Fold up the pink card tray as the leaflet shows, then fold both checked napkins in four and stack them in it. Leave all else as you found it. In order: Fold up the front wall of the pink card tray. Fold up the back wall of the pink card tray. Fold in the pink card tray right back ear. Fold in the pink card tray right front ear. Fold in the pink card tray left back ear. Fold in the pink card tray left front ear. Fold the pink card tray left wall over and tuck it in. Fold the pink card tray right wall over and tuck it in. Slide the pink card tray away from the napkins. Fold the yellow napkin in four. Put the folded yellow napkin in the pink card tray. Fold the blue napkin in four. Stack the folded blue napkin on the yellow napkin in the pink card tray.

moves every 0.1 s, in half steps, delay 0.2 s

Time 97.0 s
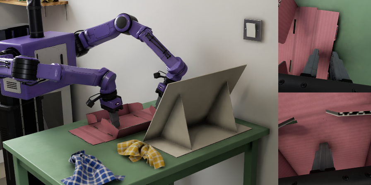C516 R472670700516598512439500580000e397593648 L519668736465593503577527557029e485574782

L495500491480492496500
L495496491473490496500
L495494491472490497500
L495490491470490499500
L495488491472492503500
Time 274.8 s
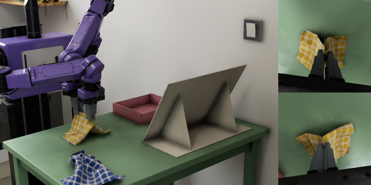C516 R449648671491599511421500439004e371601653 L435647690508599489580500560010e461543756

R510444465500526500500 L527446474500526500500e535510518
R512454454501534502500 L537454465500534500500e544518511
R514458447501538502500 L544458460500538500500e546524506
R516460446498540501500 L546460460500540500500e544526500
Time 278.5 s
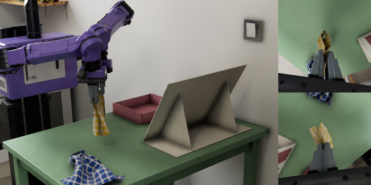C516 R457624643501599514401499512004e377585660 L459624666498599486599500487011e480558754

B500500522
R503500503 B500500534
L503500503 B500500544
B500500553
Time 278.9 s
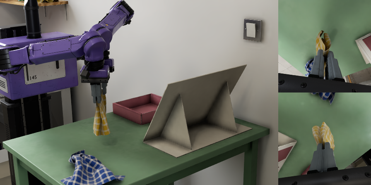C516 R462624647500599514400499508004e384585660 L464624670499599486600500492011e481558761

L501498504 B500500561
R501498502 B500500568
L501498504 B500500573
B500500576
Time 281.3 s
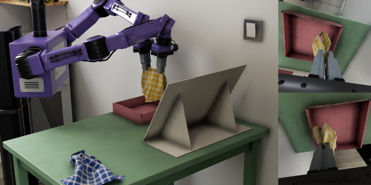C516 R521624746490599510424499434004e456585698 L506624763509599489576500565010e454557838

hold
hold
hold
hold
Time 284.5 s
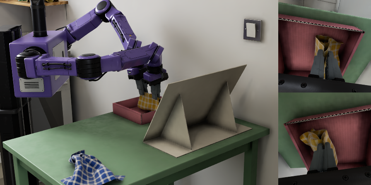C516 R514653736503598520421515441004e449599668 L501653754519598497579486560010e459562824

R470534480503500497500 L472534478503500495500
R472532480503500497500 L473530482503500495500
R473530482503500497500 L475530481
R475530483503500497500 L475530481503502497500
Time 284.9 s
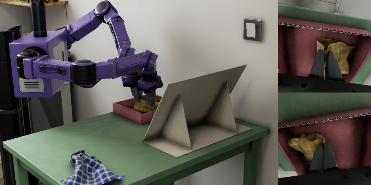C516 R508660731506597522421518441004e445603661 L495660750523597500579482559010e458563818

R475528483 L475530483
R477528482501500497500 L478526484501500497500
R481522487501500497500 L481522487501500497500
R486518490501500497500 L484518491501500497500
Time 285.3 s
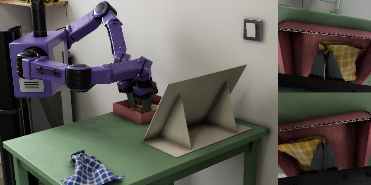C516 R505665729507597523421520441004e441605656 L491665747524597501579480558010e458564812

R489512493501500497500 L489514493501500497500
R494510494 L494508496
hold
hold
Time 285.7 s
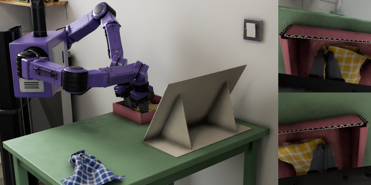C516 R502668727509597524422522442004e438606654 L489668745526597502578478558010e457564809

hold
R499500498500500500514 L497500499500500500510
R497500497500500500526 L495500497500500500520
R492500496 L492500494
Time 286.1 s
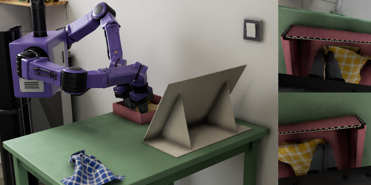C516 R502668727509597524422522442004e438606654 L488668745526597502578478558012e457564809

R489496493 L489496493
R492486494e491500491 L492486494
R495476497e494498494 L497476497
R501460502 L500460500e497486516
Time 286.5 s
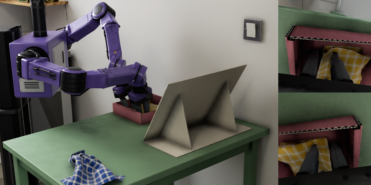C516 R501668726509597524422522442030e437606653 L487668744526597502578478558030e456563808

R503446503 L503446503e493480523
R506434504 L506434504e490476527
R506432506 L506432506e488474527
R506450504501504502500 L508452506503504501500e495486523
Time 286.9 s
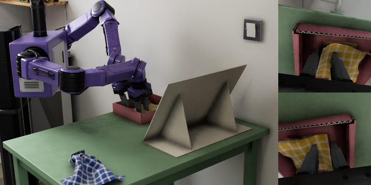C516 R501661726509597524422522442030e437603652 L487661744526597502578478559030e455560811

R503474501501510502500 L511476507503508503500
R499492498500520506500 L519494513502516506500
R496496495499532509503 L528498516503524509500
R496498493499540511500 L534496520502530512500
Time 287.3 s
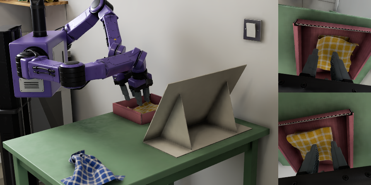C516 R501653726510597524420522445030e437600653 L489653745525597502580478556030e455559815

R494496494499542511500 L535496522504534513503
R496498493500544513500 L535496524503534514500
R496496493500544513500 L537498523504536513500
R496496493500546513500e501488502 L537498523504536513500
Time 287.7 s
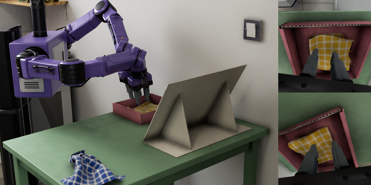C516 R501652725509597522408516465033e437597653 L494652749518598500590484540033e460564822

R494496494498544513500e501490502 L537498523504536513500
R493496492498544513500e501490502 L535496524503534514500
R493498492500544513503 L537496523503534514503
R496496493500544513500 L537498522504534511500
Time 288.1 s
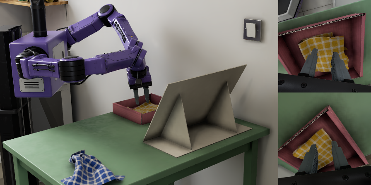C516 R500652724507598519401509492033e437595653 L501652753509600499598491518033e463570826

R496498495499544511500 L535498518504536511500e515536501
R499500498499542509500 L534500506503538508500e515538493
R501502502499540504500 L532502494502542506500
R504504505501538502500 L530506482501544502500
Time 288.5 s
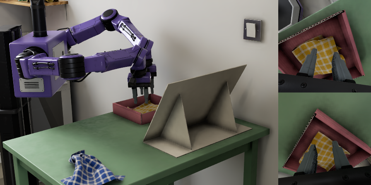C516 R499651723505598517402501519036e437592654 L507651756501600500600499497036e466577827

R506506504500536500500 L529506473500546500500
R506506506500536500500 L528506472499546498500
R506506506500536500500e504496505 L528506470499546498500
R507506508500538500500e507496508 L528506472499546498500
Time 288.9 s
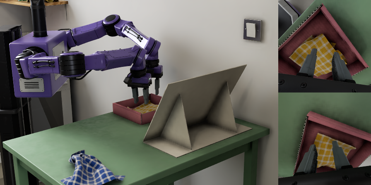C516 R500652723507598516409500542036e438590655 L513652753499600500595501470036e467582821

R506506506500538500500e507496508 L528506472500546500500
R508506506500538500500e504494505 L528506472499546498500
R506506506500536500500 L528506472499544498500
R506506506500534500500 L528506472499544498500
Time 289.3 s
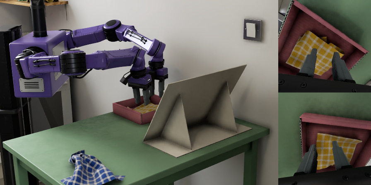C516 R501653725511599513421500562036e439589656 L518653748499600500583501444036e468588813

R506504504500532500500 L527506474501542497500
R503504503500526500500 L519506481500532500500
R503502501500518500500 L513504487500520500500
L506500494499510498500
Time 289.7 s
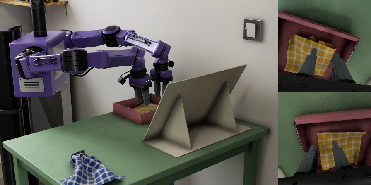C516 R502654726513599511436500577036e440588657 L523654743500600500565500424036e466593804

hold
hold
hold
R500506500 L499506498
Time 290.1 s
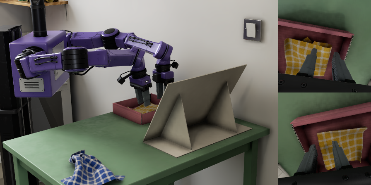C516 R502654726514599510440500580036e440587658 L524654742500600500560500420036e465594802

R503514501 L499514496499500503500
R504530501 L495530491497500505500
R508544499e507524502 L494544487496500506500
R508550497e506530500 L496550489496500506500
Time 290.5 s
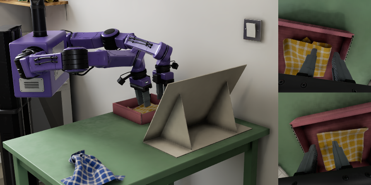C516 R503657726514599510440500580036e440588658 L524657741499600499560500420036e465596801

R506548498 L497550491
R504542499 L497542492499500503500
R501534502 L497536497
R501524502 L499524498
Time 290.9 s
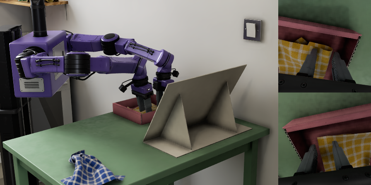C516 R504665725514599510440500580036e442593659 L523665739496600497560500420036e464601798

R501514502 L500516500
hold
hold
hold
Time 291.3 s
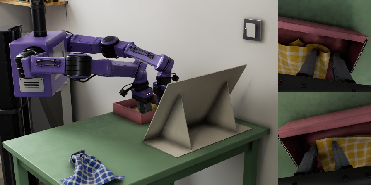C516 R504669726514599510440500580036e442594659 L523669739496600497560500420036e464603797

hold
R500500500 L500500500
R500502500 L500502500
R500504500 L500504500
R500506500500500500494 L500506500500500500494
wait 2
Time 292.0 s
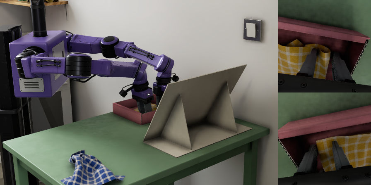C516 R504669726514599510440500580036e442594659 L523669739496600497560500420036e464603797

R500502500
R500504500 L500504500
R503506501 L500506500
hold
R502506499 L499506498
hold
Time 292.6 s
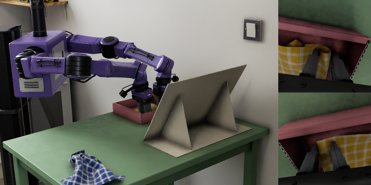C516 R504669726514599510440500580030e443594659 L523670739496600497560500420030e464603797

R502508499 L499508498
hold
hold
R502506499
hold
R502508499
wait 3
R502506499
L502510499
R502508499
L502508499
hold
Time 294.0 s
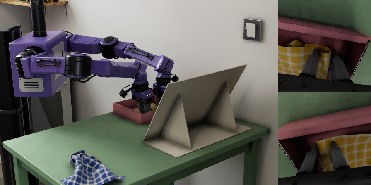C516 R504669726514599510440500580030e443594659 L523670739496600498560500420030e464604797

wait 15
L501510497
hold
L499508498
hold
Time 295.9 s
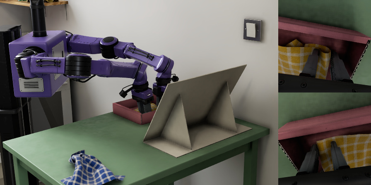C516 R504669726514599510440500580030e443594659 L523670739496600498560500420030e463604796

hold
hold
hold
L502508499
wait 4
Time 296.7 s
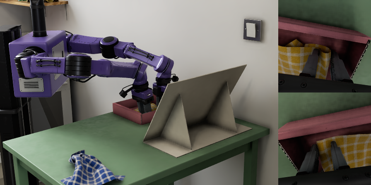C516 R504669726514599510440500580030e443594659 L523670739496600497560500420030e464603797

R502508499500500500490 L501508497498500501492
R502508499500500500490
hold
L502510499500500500497
hold
L502508499
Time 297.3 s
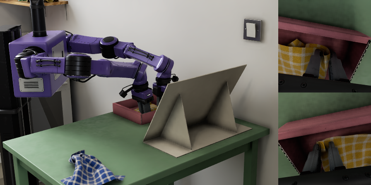C516 R504669726514598511440500580021e443594659 L522670739496600497560500420021e464604797

R504508499500500500490 L501508497500500500490
R504510499500500500490 L503508497498500501490
hold
R502508499
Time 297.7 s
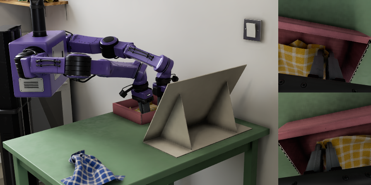C516 R504669726514598511440500580012e443594659 L522670739496600497560500420012e464603797

R502508499500500500494 L502508499500500500494
R502508499500500500494 L502508499500500500494
R502508499500500500495
hold
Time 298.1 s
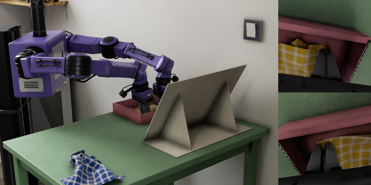C516 R504669726514598511440500580004e443594659 L523670739496600497560500420005e464603797

hold
L502508499500500500490
hold
hold
hold
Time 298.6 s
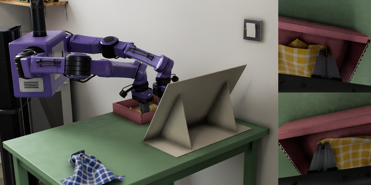C516 R504669726514598511440500580004e443594659 L523670739496600497560500420003e464603797

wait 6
L500510500
hold
L502508499
hold
hold
hold
hold
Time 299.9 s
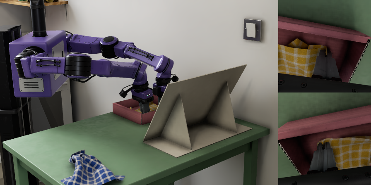C516 R504669726514598511440500580004e443594659 L523670739496600497560500420003e464603797

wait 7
R502510499
hold
R502508499
L500510500
hold
L500508500
hold
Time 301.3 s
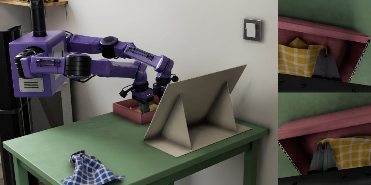C516 R504669726514598511440500580004e443594659 L523670739496600497560500420003e464603797

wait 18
R500506500 L501506502
R499502503 L499502503
R497492505 L498492507
R494482508 L495482510
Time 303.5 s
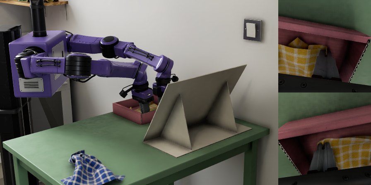C516 R504669726514598511440500580004e443594659 L523670739496600497560500420003e464603798

R491474511 L492472513
R490470514 L488468515
R488472515500500500495 L489470516
R488474515 L489474516
